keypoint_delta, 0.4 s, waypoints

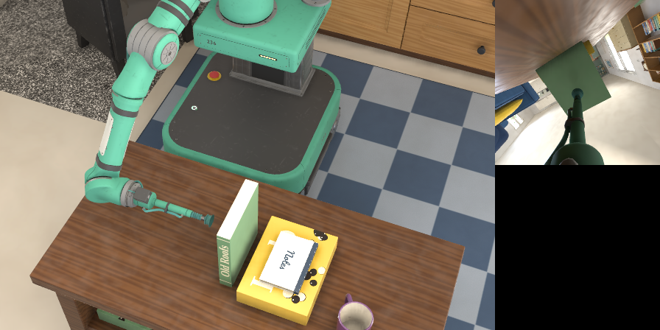R -94 1460 1029, 93 -1 -38, 35 -36 86, 40. Camera 1582, 0 77 64, 100 0 0

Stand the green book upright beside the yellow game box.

R482471507501499501501499501
